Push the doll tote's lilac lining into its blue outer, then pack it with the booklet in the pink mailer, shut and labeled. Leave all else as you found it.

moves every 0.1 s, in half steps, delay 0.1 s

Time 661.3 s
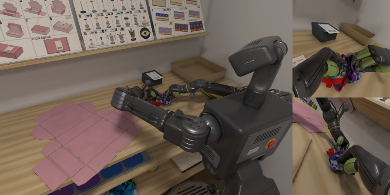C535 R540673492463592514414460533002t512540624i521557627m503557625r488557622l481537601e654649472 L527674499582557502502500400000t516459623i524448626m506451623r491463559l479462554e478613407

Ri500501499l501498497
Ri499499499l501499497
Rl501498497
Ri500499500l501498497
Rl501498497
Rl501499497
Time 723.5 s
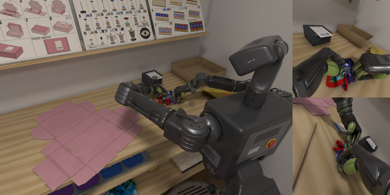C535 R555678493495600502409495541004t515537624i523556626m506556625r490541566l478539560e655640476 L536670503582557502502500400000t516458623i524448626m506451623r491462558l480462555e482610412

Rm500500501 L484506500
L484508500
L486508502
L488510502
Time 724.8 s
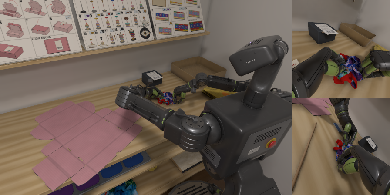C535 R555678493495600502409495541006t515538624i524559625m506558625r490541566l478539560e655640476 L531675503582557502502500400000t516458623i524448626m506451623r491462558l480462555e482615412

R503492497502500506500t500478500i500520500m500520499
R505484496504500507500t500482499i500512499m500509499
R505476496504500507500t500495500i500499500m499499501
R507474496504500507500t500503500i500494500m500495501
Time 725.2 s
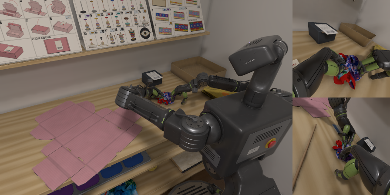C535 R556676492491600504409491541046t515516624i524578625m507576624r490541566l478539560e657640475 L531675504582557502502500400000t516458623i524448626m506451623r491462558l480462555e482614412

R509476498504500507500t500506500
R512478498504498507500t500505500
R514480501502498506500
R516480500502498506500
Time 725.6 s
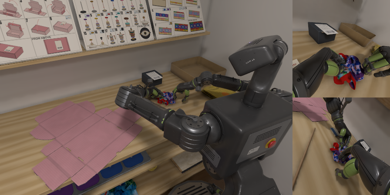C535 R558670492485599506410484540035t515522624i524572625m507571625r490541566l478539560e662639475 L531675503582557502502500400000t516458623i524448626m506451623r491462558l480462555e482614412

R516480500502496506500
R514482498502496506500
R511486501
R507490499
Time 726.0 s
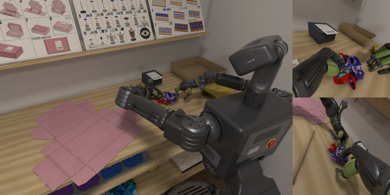C535 R560667493482598508410480538034t516522624i524572625m507571625r490541566l478539560e666638474 L531675503582557502502500400000t516458623i524448626m506451623r491462558l480462555e482614412

hold
hold
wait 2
R497498503500498500500t500503499m500498499
R494500508500494497500t500512497i500495499m499494498r500500498l501500498
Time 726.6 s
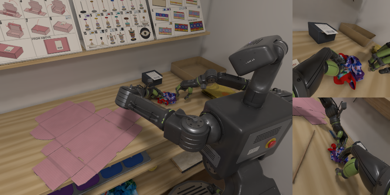C535 R561666493482598507410480538034t516522624i524572625m507571625r490541566l478539560e666638474 L531675503582557502502500400000t516458623i524448626m506451623r491462558l480462555e482614412

R489504512499492496500t500504499i500498500m500498499r500499500l500500499
R484506516498490494500t501511498i499494499m500494499r500500498l500500498
R483506520498488494500t500498501i500501500m500501501r500500501l500500501
R481504521499488493500t500506499i500497500m500497500r500500499l500500499
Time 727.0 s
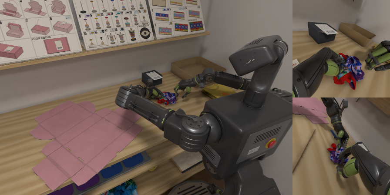C535 R559668496484599505407483533022t516530623i523568625m506567624r490540565l478539559e663637475 L531675504582557502502500400000t516458623i524448626m506451623r491462558l480462555e482614412

R483506520499488493500t499492502i501502501m500504501r500500502l500500501
R484508519498488494500m500503501
R488512513499492496500
R491514508500494497500i500501500
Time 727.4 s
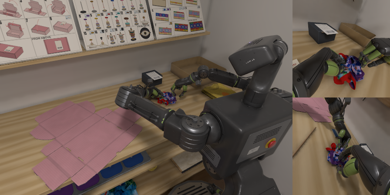C535 R554670501489599502403489523027t515526624i524568625m506569625r490540566l478539559e655636477 L531675504582557502502500400000t516458623i524448626m506451623r491462558l480462555e482614412

R495516504500498497500
R497518500
R497518500
R497516500499500498500
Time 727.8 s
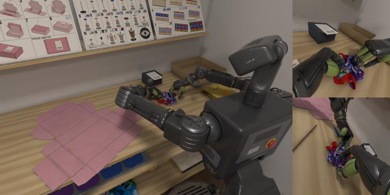C535 R553674502491600502403491522029t515525624i524569625m506569625r490540566l478539559e653638477 L531675503582557502502500400000t516458623i524448626m506451623r491462558l480462555e482614412

R499512498
R500508500
hold
hold
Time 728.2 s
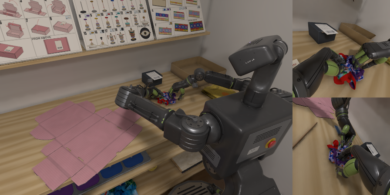C535 R553677502492600501403492522029t515525624i524569625m506569625r490540566l478539559e653638477 L530675503582557502502500400000t516458623i524448626m506451623r491462558l480462555e482614412

hold
R500498497
Rt500505500i500496500m500495500
hold
Rt500505500i500496500m500495500
Rt500504500i500496500m500495500
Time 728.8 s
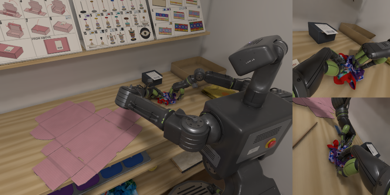C535 R553677502492600501403492522020t515530624i524565625m506564625r490540566l478539559e653639477 L530675503582557502502500400000t516458623i524448626m506451623r491462558l480462555e482614412

Rt500504500i500496500m500495500
Rt500504500i500495500m500495500
Rt500504500i500495500m500495500
Rt500504500i500495500m500495500
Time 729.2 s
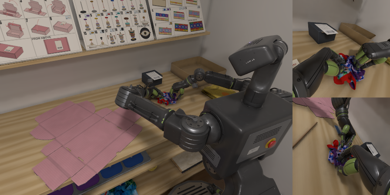C535 R553677502492600501403492522011t515534624i524560625m506559625r490540566l478539559e653639477 L531675503582557502502500400000t516458623i524448626m506451623r491462558l480462555e482614412

Rt500505500i500495500m500495500
Rt500505500i500495500m500495500
Rt500505500i500495500m500494500
Rt500505500i500494500m500494500
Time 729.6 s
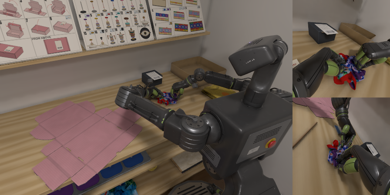C535 R553677502492600501403492522000t515539625i524554626m506553626r490540566l478539559e653639477 L531675503582557502502500400000t516458623i524448626m506451623r491462558l480462555e482614412

Rt500506500i500494500m500495500
Ri499494498m500496499
Rt500505499i499498499m500498499
Rt501511496i498495499m499494497r500500499l501500499
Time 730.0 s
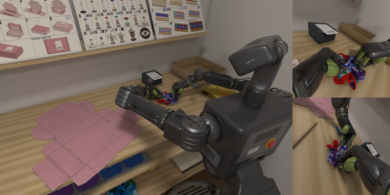C535 R553677502492600501403492522000t515542626i524550625m507549626r490540566l478539559e653638477 L531675503582557502502500400000t516458623i524448626m506451623r491462558l480462555e482614412

Rt502519492i497491497m498490495r500500497l501500497
Rt502524489i496487495m498488493
Rr500500497l500500497
Rt502520490r500500497
Rt501521490l500500498
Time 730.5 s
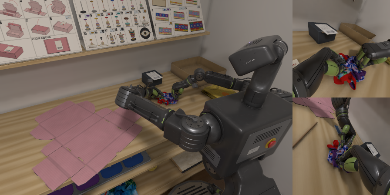C535 R553677502492600501403492522000t517546624i526549625m506544624r490540563l479540556e653639477 L531675504582557502502500400000t516458623i524448626m506451623r491462558l480462555e482614412

Rr500500497l501501498
Rl501501498
Rr500500497l500501498
Rl500500498
Rr499501498l500501498
hold
Rl500501499
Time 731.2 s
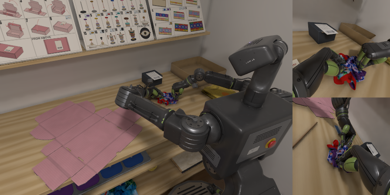C535 R553677502492600501403492522000t517546624i526549625m507544624r490541557l479542551e653639477 L531675503582557502502500400000t516458623i524448626m506451623r491462558l480462555e482614412

Rr500501499
R502500499
Rr500502499
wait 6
R502498499
hold
hold
hold
hold
R500494497501500502500 L500496500
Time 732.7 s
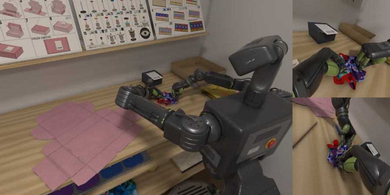C535 R553677502492600501403492522000t517546624i526549625m507544624r490543556l478542551e653639477 L531675503582557502502500400000t516458623i524448626m506451623r491462558l480462555e482614412

R500490497502500506500 L500494500
R499484498503500510500e513496500 L500492497
R500478500503500513500m498492495 L500490497
R499474498503500513500 L502488499
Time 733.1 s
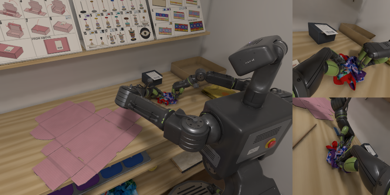C535 R553675502487599503403486522000t517546624i526549625m507544624r490543556l478542551e655638477 L530674503582557502502500400000t516458623i524448626m506451623r491462558l480462555e482614412

R496474498504500515500 L502488499
R493478498504500515500 L502488499
R489480499502500514500 L500486500
R483480501502500514500 L500484500
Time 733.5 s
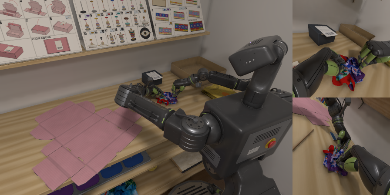C535 R551670502476597506405475521000t517546624i526549625m506544624r490543556l478542551e658639476 L531672504582557502502500400000t516458623i524448626m506451623r491462558l480462555e482613412

R480482501503500513500 L502484499
R480484501503500510500t498497500i498502500m500506501r500499503l500499503 L502484499
R482486500503500510500r500498506l501498505 L502486499
R486488499502500509500m500506502r500498507l501498506 L502488499
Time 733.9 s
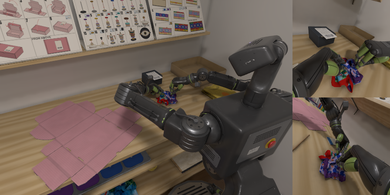C535 R546666503466594508408466520000t516544624i524550626m506546624r490542559l479541554e656641476 L531669504582557502502500400000t516458623i524448626m506451623r491462558l480462555e481610411

R492492499t499500500m500504502r500499505l500499505
R497494500500500503500t499502499l500500502
Rt499501499m500503501
R500498497m499504501
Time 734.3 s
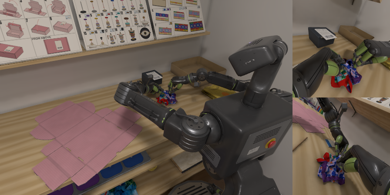C535 R544665503464593508409463521000t516544624i524550626m506547624r490541564l479540558e656641476 L531668504582557502502500400000t516458623i524448626m506451623r491462558l480462555e481609411

Rt500501499i501500500r500500499
Rt500502499m499503502r500500498l500500499
Rm500503502l500500498
Rt499501499r500501498
Ri500501500m500503501
Rl500500499
Rr500500499
hold
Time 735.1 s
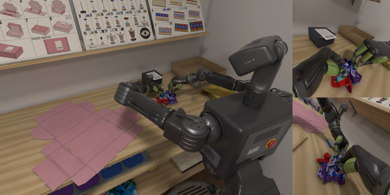C535 R544665503464593508409463520000t515543623i524549625m505550625r490541561l478540555e656641475 L531668504582557502502500400000t516458623i524448626m506451623r491462558l480462555e481609411

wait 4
R503500497502500499500t500501499i501503501m499501501
R506500495500500497500t500495500i503508501m499506501r500500501l501500501
R509502492499502496500t500485501i503516502m500515502r500499503l501499502
R512502493499504493500t500480501i502520501m500519501r500499505l501499504
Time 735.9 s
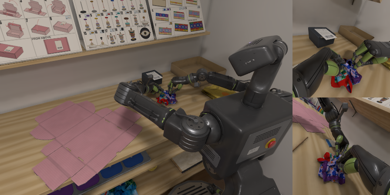C535 R545666502465593508409464521000t514540623i526552626m504554626r490541561l479540556e656641475 L531668504582557502502500400000t516458623i524448626m506451623r491462558l480462555e482609411

R514504491498504491500i501516500m501514500
R515504490498502491500t500493500i499508498m501507499
R516504491498502491500i498502499
R516502491498502491500i498500499m501500500
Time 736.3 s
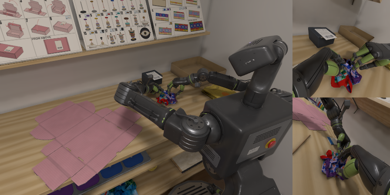C535 R548667501471596507407470523032t514523623i526570626m505570626r490540566l479539559e658640475 L531668504582557502502500400000t516458623i524448626m506451623r491462558l480462555e481609411

R514502488498502494500
R514504488496504493500t500501501i499500500m501499500
R515506490498504491500i499500500
R514504491498502491500i499499500
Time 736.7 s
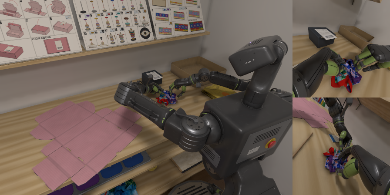C535 R552668499477597506406476526032t514523624i524570626m506570626r490540566l479539559e659639475 L531668504582557502502500400000t516458623i524448626m506451623r491462558l480462555e482610411

R514504491498502491500
R514506491499502493500
R509510492499502496500
R506514495
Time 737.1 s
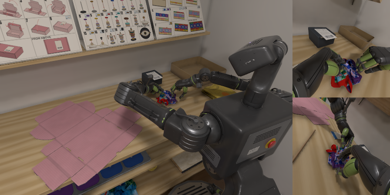C535 R555670497483598505406482528031t515524624i524569626m506570626r490540566l479539559e660639475 L531668504582557502502500400000t516458623i524448626m506451623r491462558l480462555e482610411

R503516497500500497500
R502516499
R500518497500500500500
R500516497
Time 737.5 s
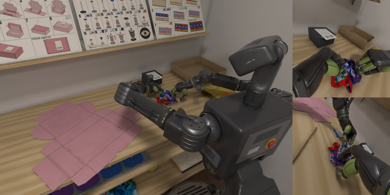C535 R555673497484599505405483528031t515524624i524569626m506570626r490540566l479539559e660640475 L531668504582557502502500400000t516458623i524448626m506451623r491462558l480462555e482610411

R500512497
R499506498
R500502500
R502500499 L499496498
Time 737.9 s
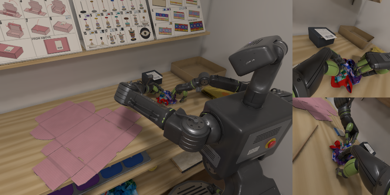C535 R555677497484599505406483528031t515524624i524569626m506570626r490540566l479539559e660641474 L531668504582557502502500400000t516458623i524448626m506451623r491462558l480462555e482610411

hold
hold
L502498499
hold
hold
Rt501501500
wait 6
Rt500505500i500494500m500494500
hold
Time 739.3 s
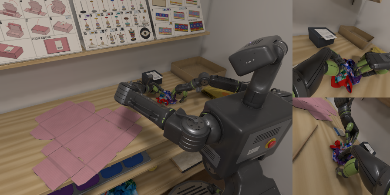C535 R555677497484599505406483528030t515525624i524569626m506570626r490540566l479539559e660641474 L531668504582557502502500400000t516458623i524448626m506451623r491462558l480462555e482609411

Rt500505500i500494500m500494500
Rt500504500i500493500m500494500
Rt500504500i500494500m500494500
Rt500504500i500493500m500494500
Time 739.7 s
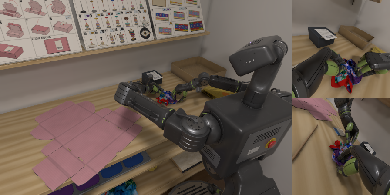C535 R555677497484599505406483528016t515531624i524562626m506562626r490540566l479539559e660641474 L531668504582557502502500400000t516458623i524448626m506451623r491462558l480462555e482609411

Rt500505500i500493500m500494500
Rt499505500i500493499m500494499
Rt499505500i500492499m500494500
Rt500505500i500493499m500494500
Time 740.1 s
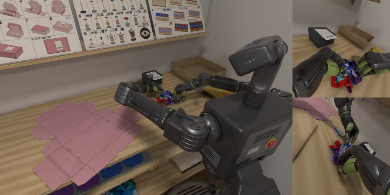C535 R555677497484599505406483528003t515536625i524553626m506554626r490540566l479539559e660641474 L531668504582557502502500400000t516458623i524448626m506451623r491462558l480462555e482609411

Rt500506500m500495500
Rt500508499m500495499
Rt501509498i498496499m500496498
Rt502517494i497492497m499493496r500500498l500501498
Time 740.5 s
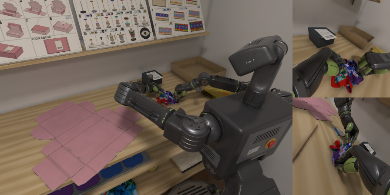C535 R555677497484599505406483528000t514538626i525549625m506549626r490540566l479539559e660641474 L531668504582557502502500400000t516458623i524448626m506451623r491462558l480462555e482609411

Rt503525490i495488495m499489494r500500497l500500497
Rt503527488i495486494m499488493l501500497
Rr500500497l501500497
R499498498i495490495r500500497
Rl500500498
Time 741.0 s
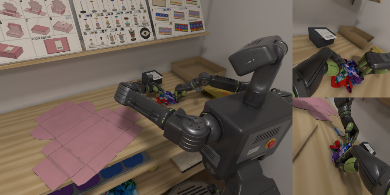C535 R555677497484599505406483528000t513545623i526546624m504546624r490540562l479539555e660641474 L531668504582557502502500400000t516458623i524448626m506451623r491462558l480462555e482609411

R499500498t504520491i494491496r500500497l500500498
R500500500l500501498
R500500500r500501497l500501498
R499500498i496488494
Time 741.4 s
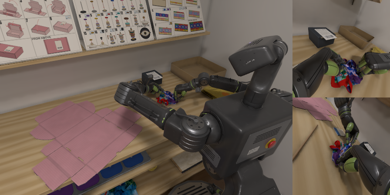C535 R555677497484599505406483528000t513546623i523548625m504546625r491540559l479539553e660642474 L531668504582557502502500400000t516458623i524448626m506451623r491462558l480462555e482609411

R497500500l500501499
Rr499501499
Ri501485494l500501499
R499500498r499501499l500501499
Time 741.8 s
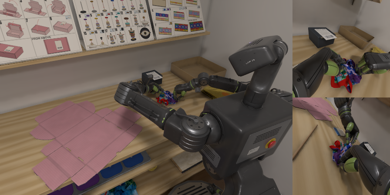C535 R555677497484599505406483528000t510546623i518551626m503549626r490541557l479541551e659642474 L531668504582557502502500400000t516458623i524448626m506451623r491462558l480462555e482609411

Rr500502499
hold
R500500500
hold
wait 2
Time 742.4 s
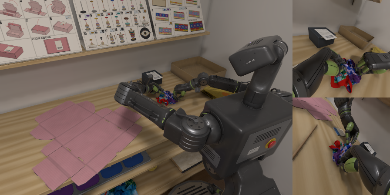C535 R554677497484599505406483528000t511546623i519551626m503549626r490543556l478542551e659642474 L531668504582557502502500400000t516458623i524448626m506451623r491462558l480462555e482609411

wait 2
R499496498501500502500
R499492498501500504500
R497484500502500509500
R496478501503500513500
R496474501503500513500
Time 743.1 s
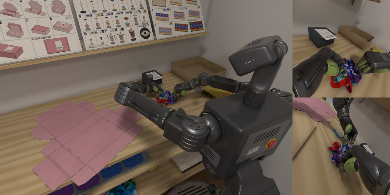C535 R553675498479598506406478528000t511546623i519551626m503549626r490543556l478542551e660642474 L531668504582557502502500400000t516458623i524448626m506451623r491462558l480462555e482609411

R494476500505500512500
R496482498503500510500
R497488500
R500492500500500503500
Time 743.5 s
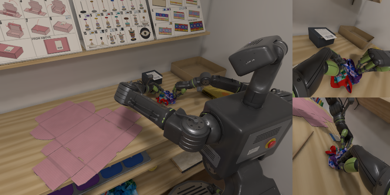C535 R552671498472595508409470528000t511545623i519550626m503548626r490543556l478542551e662643473 L531668504582557502502500400000t516458623i524448626m506451623r491462558l480462555e482609411

hold
hold
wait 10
R499494498501500502500
R496490501503500503500
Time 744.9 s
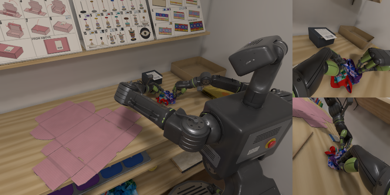C535 R552670498471595509409469528000t511545623i519550626m503548626r490543556l478542551e662643473 L531668504582557502502500400000t516458623i524448626m506451623r491462558l480462555e482609411

R494486502502500506500
R491480505502500509500
R488478505502500509500
R488476505503500510500
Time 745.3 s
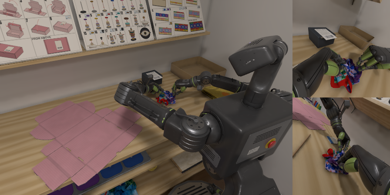C535 R550668499466594510410465527000t511545623i519550626m503548626r490543556l478542551e662643473 L531668504582557502502500400000t516458623i524448626m506451623r491462558l480462555e482609411

R487478506503500510500
R487482506504500507500
R485486507504500507500
R484488509502500506500
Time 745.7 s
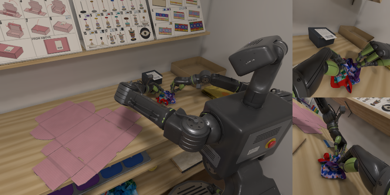C535 R547663501460591512413459526000t511545623i519550626m503548626r490543556l478542551e660643474 L531668504582557502502500400000t516458623i524448626m506451623r491462558l480462555e482609411

R484490509502500506500e488496505
R485490507501500507500
R490492503501500504500
R494494502503500503500
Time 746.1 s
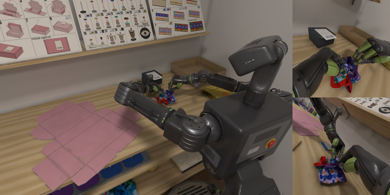C535 R543662503456589513415455526000t511545623i519550626m503548626r490543556l478542551e658643474 L531668504582557502502500400000t516458623i524448626m506451623r491462558l480462555e482609411

R497494503
hold
R500498497
hold
hold
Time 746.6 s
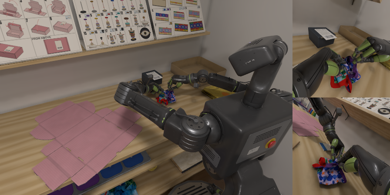C535 R542661504456589514415454525000t511545623i519550626m503548626r490543556l478542551e657643474 L531668504582557502502500400000t516458623i524448626m506451623r491462558l480462555e482609411

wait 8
R500502497
R502506496
R502514496
R502522493
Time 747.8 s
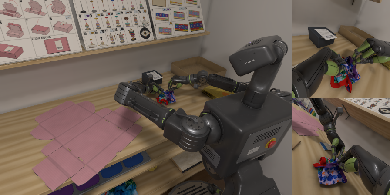C535 R542663503456589514415453525000t511545623i519550626m503548626r490543556l478542551e657643474 L531668504582557502502500400000t516458623i524448626m506451623r491462558l480462555e482609411

R502526493
R502524493
R502524493
R503524495
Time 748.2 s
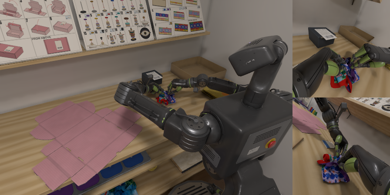C535 R543669502456589514415454525000t511545623i519550626m503548626r490543556l478542551e658647472 L531668504582557502502500400000t516458623i524448626m506451623r491462558l480462555e482609411

R502520496
R502520496
R500520497
R500518497
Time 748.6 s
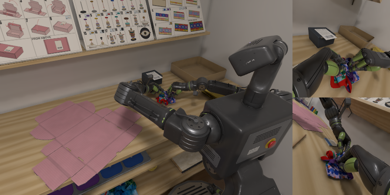C535 R543674502456589514415454525000t511545623i519550626m503548626r490543556l478542551e658649471 L531668504582557502502500400000t516458623i524448626m506451623r491462558l480462555e482609411

R500516497
R502514499
R502510499
R500508497
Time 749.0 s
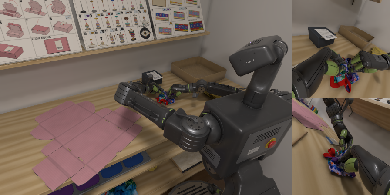C535 R543677502455588514415453525000t511545623i519550626m503548626r490543556l478542551e658650470 L531668504582557502502500400000t516458623i524448626m506451623r491462558l480462555e482609411

hold
R502506499
hold
hold
R500506497
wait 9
Rt506517493i501486495m502490494r500500501l500500501
Rt505505497i503494497m502499496r500499502
